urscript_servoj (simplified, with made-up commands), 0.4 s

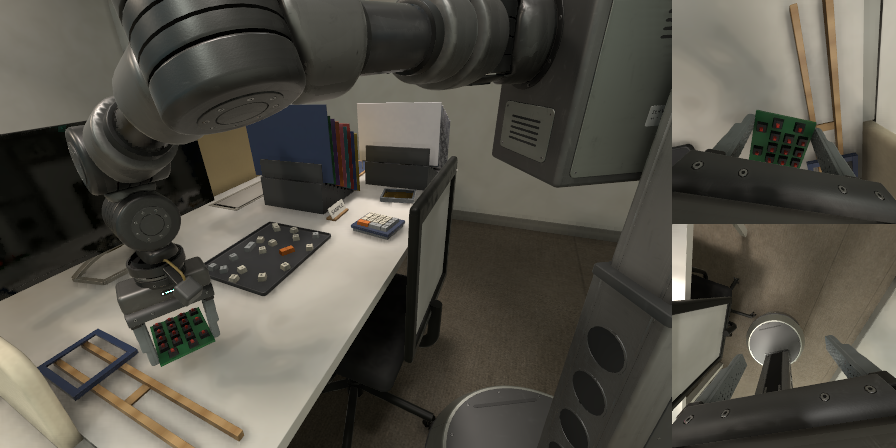R joints 124 25 -103 141 -67 20 -153, 351 -163 1034, 0 0 -100, 0 -100 0, 110. L joints 87 135 -112 95 -65 0 80, -41 711 819, 0 0 -100, -51 86 0, 78. Torso joints 713. Camera -436 486 1184, 90 -4 -43, -7 -100 -6
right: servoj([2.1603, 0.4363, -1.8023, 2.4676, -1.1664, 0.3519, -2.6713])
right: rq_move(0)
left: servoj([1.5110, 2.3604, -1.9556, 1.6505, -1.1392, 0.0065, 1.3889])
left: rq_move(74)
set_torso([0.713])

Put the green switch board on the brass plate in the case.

right: servoj([2.1721, 0.4393, -1.7964, 2.4619, -1.1668, 0.3697, -2.6760])
left: servoj([1.4418, 2.2334, -1.9339, 2.0483, -1.1202, -0.1351, 1.0013])
left: rq_move(88)
set_torso([0.708])
